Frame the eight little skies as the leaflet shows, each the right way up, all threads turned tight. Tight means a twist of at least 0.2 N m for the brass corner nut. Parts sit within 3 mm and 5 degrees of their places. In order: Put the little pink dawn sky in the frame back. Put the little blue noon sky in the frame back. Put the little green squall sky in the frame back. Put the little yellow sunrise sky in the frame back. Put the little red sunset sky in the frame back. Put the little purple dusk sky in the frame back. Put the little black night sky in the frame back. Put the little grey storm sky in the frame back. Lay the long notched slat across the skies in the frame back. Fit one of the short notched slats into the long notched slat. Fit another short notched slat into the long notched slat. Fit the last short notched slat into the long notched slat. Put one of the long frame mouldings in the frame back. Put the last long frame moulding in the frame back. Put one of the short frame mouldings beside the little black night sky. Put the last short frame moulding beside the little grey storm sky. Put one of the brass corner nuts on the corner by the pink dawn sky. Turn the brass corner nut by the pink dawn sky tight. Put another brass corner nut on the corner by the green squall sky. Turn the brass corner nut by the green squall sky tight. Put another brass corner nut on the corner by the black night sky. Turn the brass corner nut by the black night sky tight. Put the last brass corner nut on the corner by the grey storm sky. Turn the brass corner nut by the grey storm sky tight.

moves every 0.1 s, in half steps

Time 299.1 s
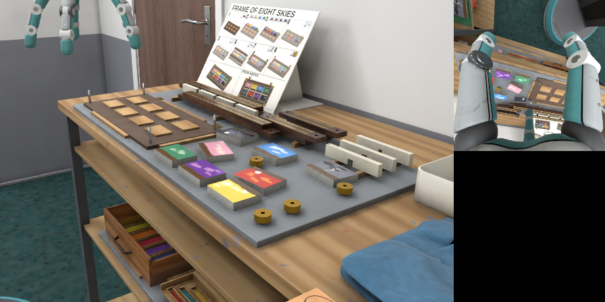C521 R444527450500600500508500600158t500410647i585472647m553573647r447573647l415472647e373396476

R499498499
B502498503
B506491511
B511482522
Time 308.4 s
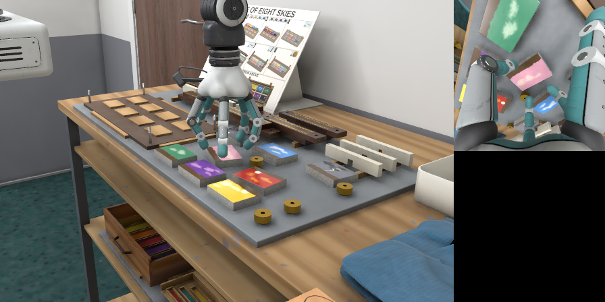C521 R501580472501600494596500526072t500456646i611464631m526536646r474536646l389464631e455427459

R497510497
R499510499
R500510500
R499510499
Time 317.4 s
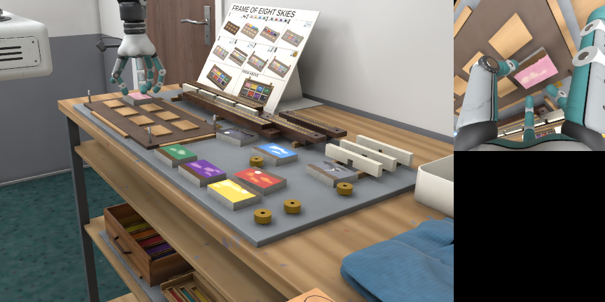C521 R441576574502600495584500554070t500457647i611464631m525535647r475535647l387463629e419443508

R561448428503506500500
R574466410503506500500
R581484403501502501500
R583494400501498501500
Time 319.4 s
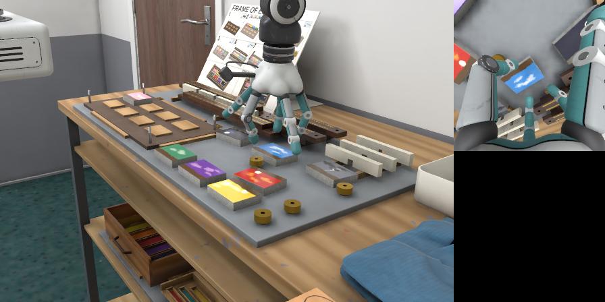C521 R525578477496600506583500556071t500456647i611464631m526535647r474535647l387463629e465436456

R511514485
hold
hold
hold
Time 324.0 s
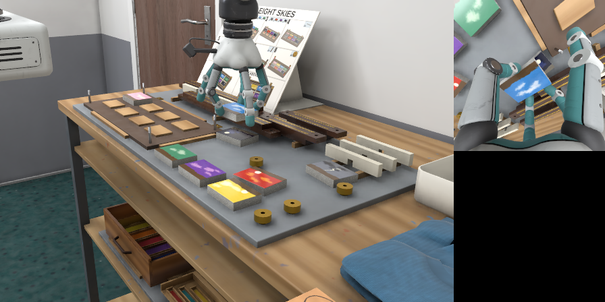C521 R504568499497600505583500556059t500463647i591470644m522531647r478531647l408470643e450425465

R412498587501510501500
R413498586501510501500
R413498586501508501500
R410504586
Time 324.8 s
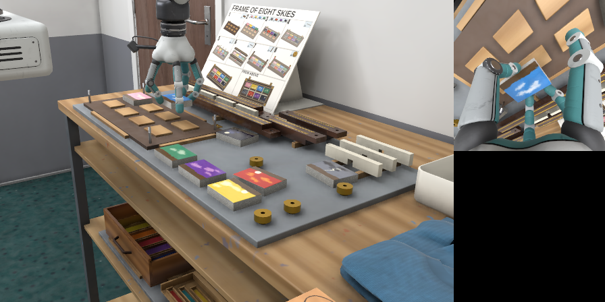C521 R467574536497600505585500553059t500463647i590471645m522531647r478531647l410470645e435427486

R470530530m498492498r503492498l501501500
R486514512503498500500
hold
R500498497
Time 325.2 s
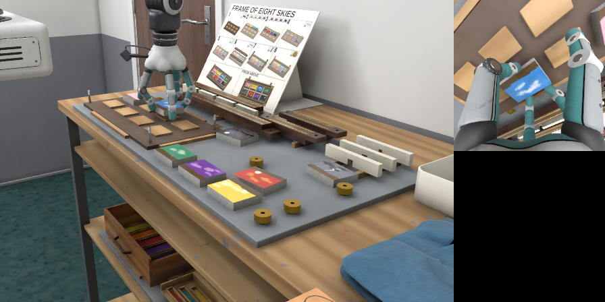C521 R463579540497600505584500555059t500463647i590471645m522530647r478530647l411471645e434431491

hold
R500498497
hold
hold
R501498496
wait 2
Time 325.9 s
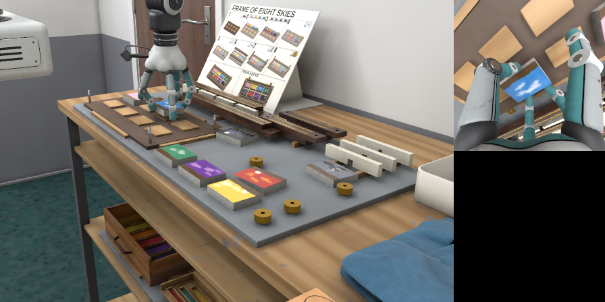C521 R463579540496600506584500555059t500463647i590471645m522530647r478530647l411471645e435431491

Rr502492498
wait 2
R498500496t500508497m498493498r501494498
R498506496t500508498i501500500m499494499r500494499l498499499
R500508497t500507498i503499499m499495499r500495499l496499498
R499508499i505499498m500495499l494498498
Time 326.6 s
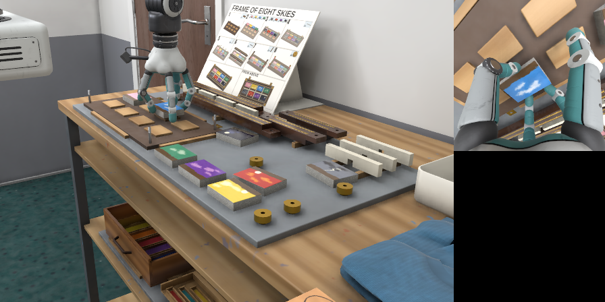C521 R463580540496600506584500555059t500462647i591470644m522530647r478530647l410471644e435431491

R500508497t500507498i505499497r500496499l494498497
R500508497i505499497l495498497
R500506497i504498497m500496499l496499498
R499504499t500505499i503499498m500497499r500497499
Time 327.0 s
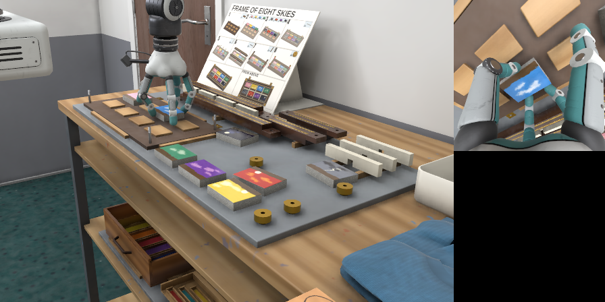C521 R463582540496600506584500555059t500462647i596469641m522530647r477530647l403469641e436433492

R499502499t500502500i499500500m500499500r500499500l501500500
R500500497t500499500i497501502m500499500r499500500l503501502
Rm501500500
Rm501501500r499501500
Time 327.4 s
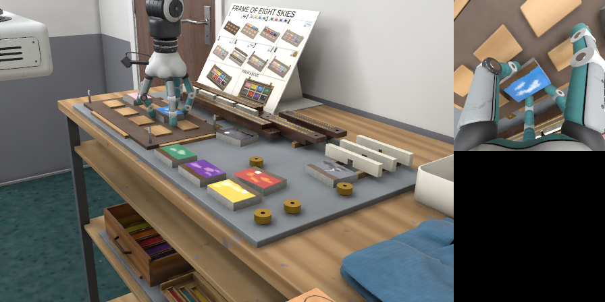C521 R463583540496600506584500555062t500461648i595469642m523531647r477531647l404469642e436433492

Rt500499500r499501500
Rt500497500m502502500r498503500
Rt500495500i505499497m503504500r497504500l495499497
Rt500497499i512496492r498503499l490497493
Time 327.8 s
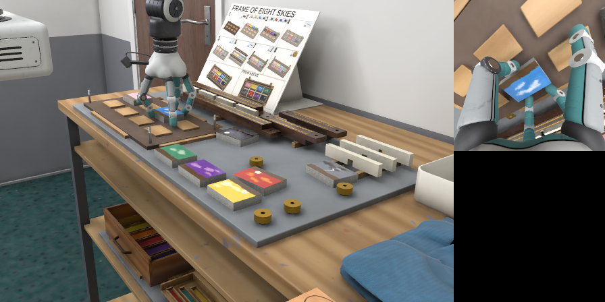C521 R463583540496600506584500555067t500458648i595469642m524533647r475533647l404469642e436433492

Ri513496491m501502499l489496492
Ri512496491l489496492
Ri508497493l491497493
Ri506498495l494498495
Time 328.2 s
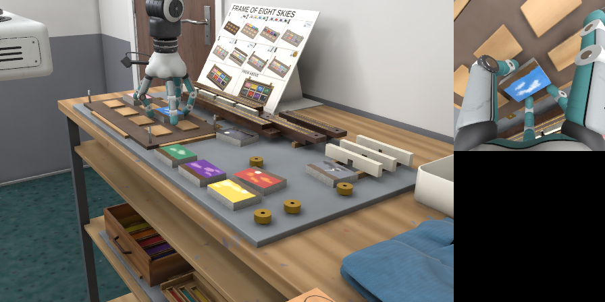C521 R463583540496600506584500555071t500457647i609465632m525535646r474535646l391465633e436433492

R500494497l496499497
R500488497
R500486497
R499486499l498499498
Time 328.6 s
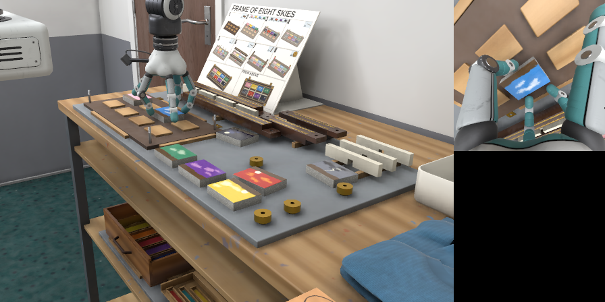C521 R463581540497600506584500555071t500457647i613463629m525535646r474535646l389464631e435432492

Rl498499498
hold
hold
hold
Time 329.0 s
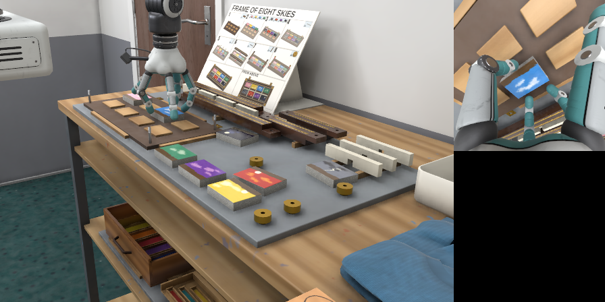C521 R463580540496600506584500555071t500457647i613463629m525535646r474535646l387463629e435431491

R500488497
R500476494t500499500m500501500
R502458483
R506448467
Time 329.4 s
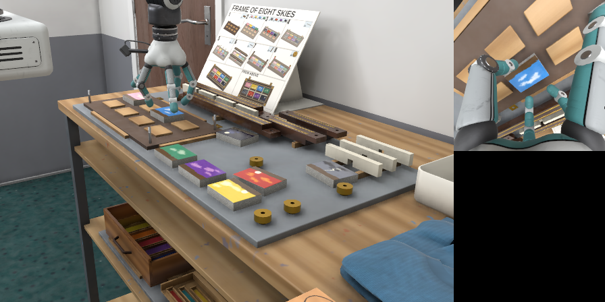C521 R464574538497600506584500555072t500456647i613463629m525535646r474535646l387463629e434428488

R511458437499500499500
R517476407
R522490387497498497500
R524496376496494499500
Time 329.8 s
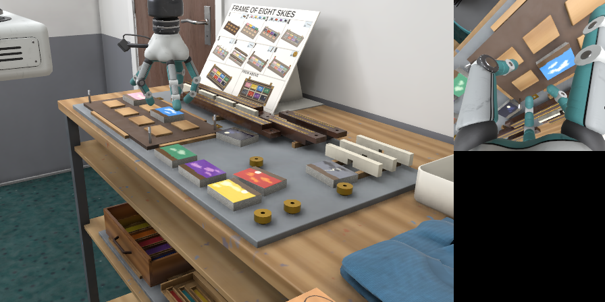C521 R468570518498600504583499556072t500456647i613463629m525536646r474535646l387463629e433421477

R524498373496490499500
R525500371497490497500
R524506373496496496500
R524516376
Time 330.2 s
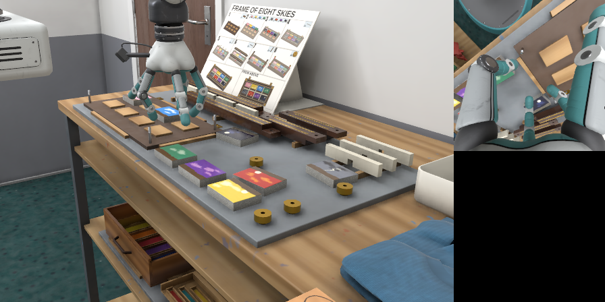C521 R473571491499600502580499560072t500456647i613463629m525536646r474535646l387463629e436417465

R521532389496506499500
R518544406496510499500
R513538439497508497500
R506522467
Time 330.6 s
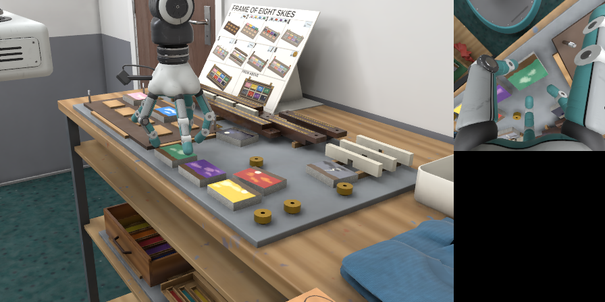C521 R476579474500600501583500556072t500456647i613463629m525536646r474535646l387463629e445419459

R501508487499502499500
R498502496
hold
hold
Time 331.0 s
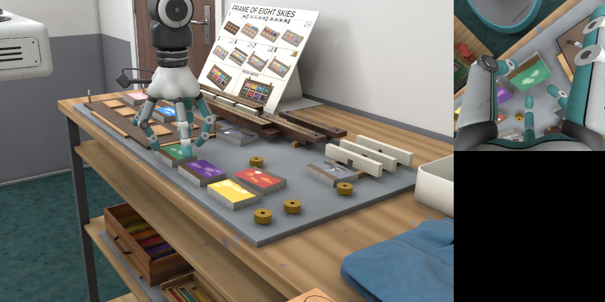C521 R476579473500600500583500555072t500456647i613463629m525536646r474535646l387463629e446420459

hold
hold
R499502499
R500506500
R500510500
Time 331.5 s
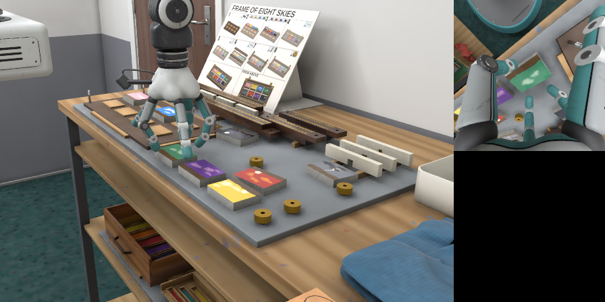C521 R476580473500600500583500555072t500456647i613463629m525536646r474535646l387463629e447421459

R499510499
R500510497
R500510497
R499510499
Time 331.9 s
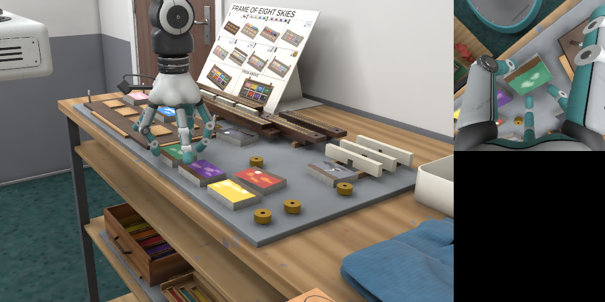C521 R476583473500600500583500555072t500456647i613463629m525536646r474535646l387463629e449423460

R499508499
R500508497
R500508497
R499506499
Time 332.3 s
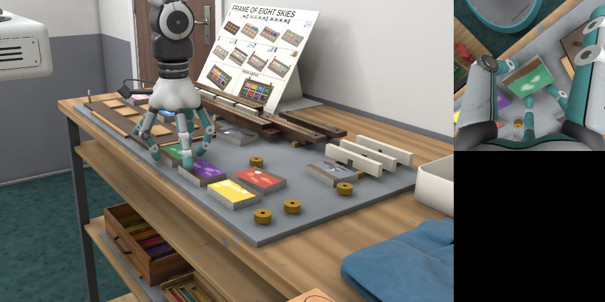C521 R476585473500600500583500555072t500456647i613463629m525536646r474535646l387463629e451424461

hold
hold
Rt500502500m499498500r501499500
Rt500505500m498496500r503497500
hold
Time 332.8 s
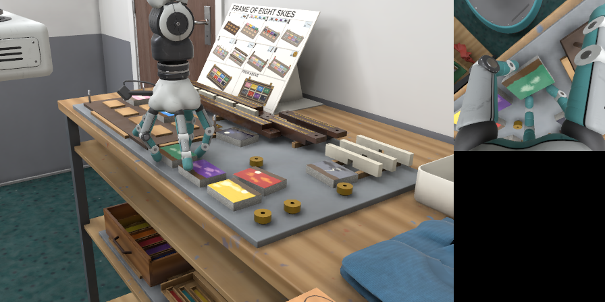C521 R476585473500600500583500555067t500459647i613463629m524533646r476534646l387463629e451425461

Rt500505500m498497500r502497500
Rt500505500m497497500r502497500
Rt500505500m497497500r502497500
Rt500499500m500500501
Rt500503499m499498500r501499500l501500501
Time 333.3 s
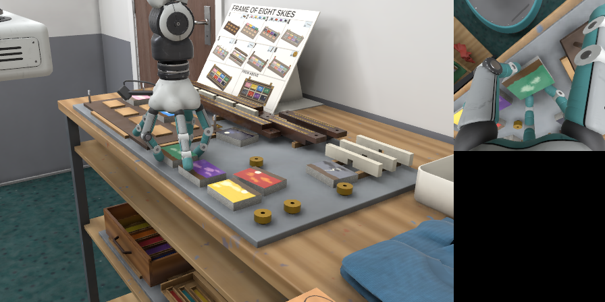C521 R476585473500600500583500555061t500462647i613463629m522532647r477531646l387463629e451424461

Rt500504498i497501503m499498499r501498499l503501503
Rt500506499i496501504m498497499l505502504
Rt500505499i495502504l505502504
Ri496501503m499497499l503501503
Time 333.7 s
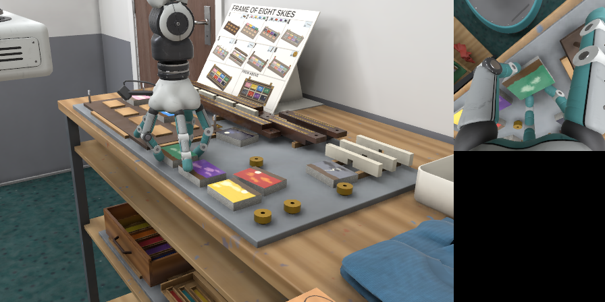C521 R476585473500600500583500555060t500463647i608465634m522532647r477532646l392465633e451425461

Ri497501502r501497500l506502504
R500496497t500506498i495502504m498495499r502495499l506502505
R500488497t500508497i494502505m497494498r504494498l506502505
R499472499i494502504l506502504
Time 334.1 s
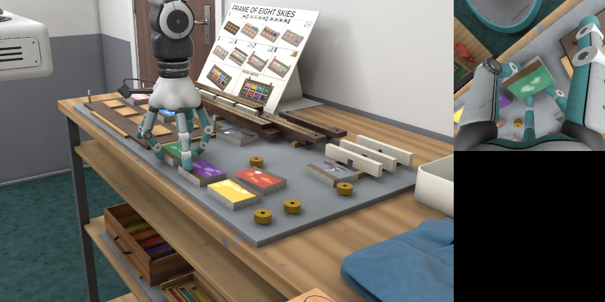C521 R476584473500600500583500555059t500463647i603467637m522531646r478531646l397467638e450424461

R499448499t500509497i494502504m497494498r504494498l506502504
R499432507i494502504r503494498l503501502
R498434526500498500500i493502504l505501503
R500450554500496500500
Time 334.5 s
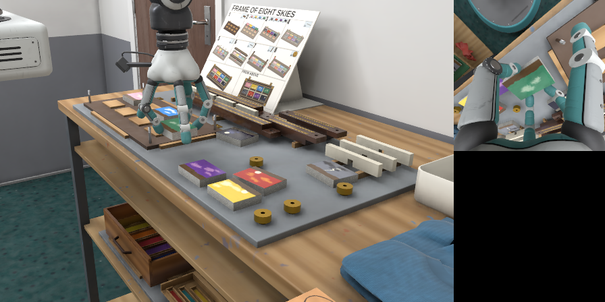C521 R476570477501600500583499556059t500463646i595469642m522531646r478531646l403468642e439416458

R502474586500496500500
R501494612i496501502r502493498l502501501
R501508626i496501502l502501501
R500520625501502501500
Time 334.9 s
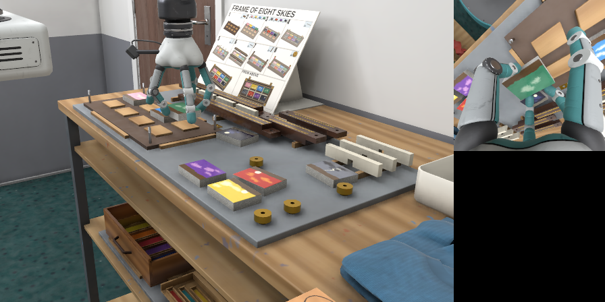C521 R477570502501600500582500557059t500463646i591470644m521531646r478531646l407470643e437418468

R499536610
R500544589503502500500l502501501
R500536554503502500500
R500522524
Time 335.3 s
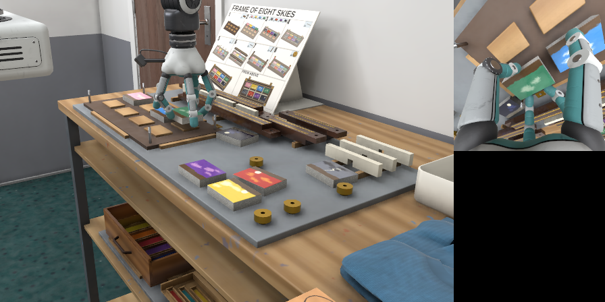C521 R477578519500600500583500556059t500463646i590471645m521531646r478531646l408470644e441427481

R500508506
hold
Rm498493498l502500500
hold
R500500497t500507498m499494499r502495499l502501501
R500504497t500506498m499495499
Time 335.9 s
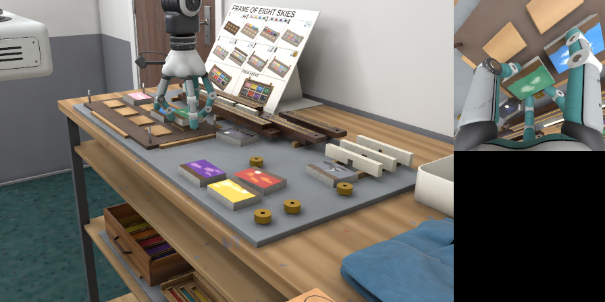C521 R477579519500600501583499556059t500463647i590471645m522531646r478531646l411471645e441428482

R500506497i501500499m500496499r501496499l498500499
R500508497t500505498i503499498l496499498
R500508497i505499497l494498497
R500508497t500505499i506498497m500497500l494498497
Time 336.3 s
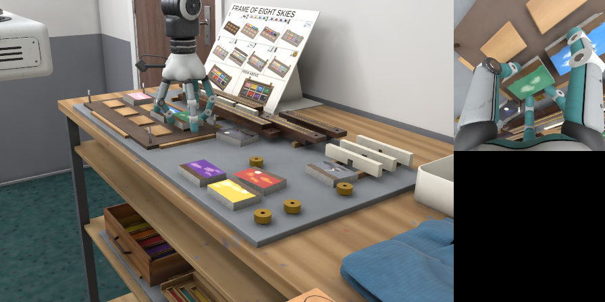C521 R477581519500600501583499556060t500463646i592470643m522531646r478531646l407470643e442429483

R500508497i506498497r500496500l495498497
R498508496l496498497
R498506496t500503499m500498500r500498500l498499499
Rt500501500i498501501m500499500r500499500l501501501
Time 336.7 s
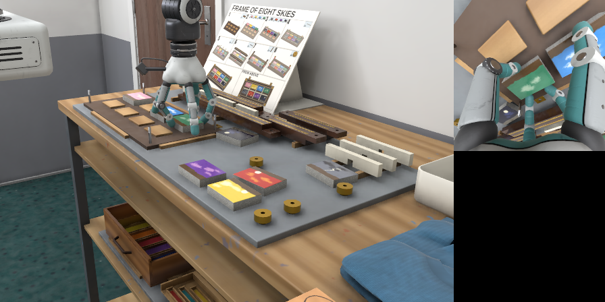C521 R477583519500600501583500556060t500463647i598468640m523531647r478531647l402468640e443430483

Rt500499500m500500499r500500499l503501502
Rm501501499r500501499
Rt500499499i497501502r499501499
Rt500499499m502501500r499501500
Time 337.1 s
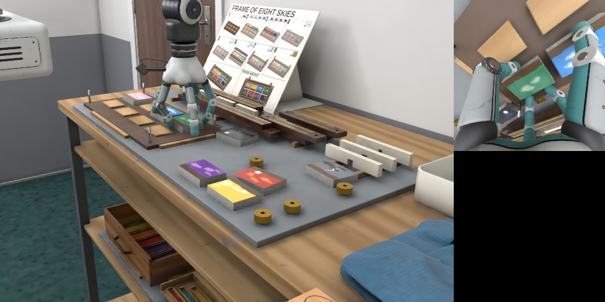C521 R477583519500600501583500556063t500461647i598468640m523532646r477532646l405469642e443430483

Rt500496499i496501502m502503500r498503500
Rt500497500
Ri495502503m501502500r499501500
Ri495502503
Ri494502503
R500500497i494502504
Ri493502504
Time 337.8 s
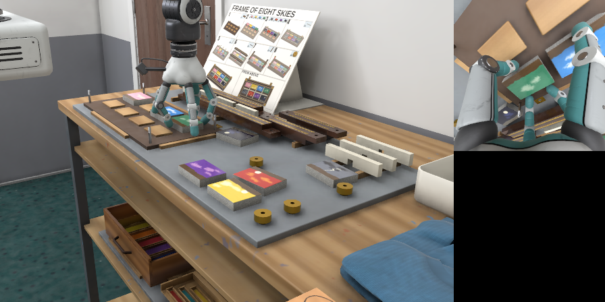C521 R477583519499600501583500556069t500458646i597468641m525535646r476534646l405469642e443430483

R500496497
R500490497
R500488497i493503504
R500490497
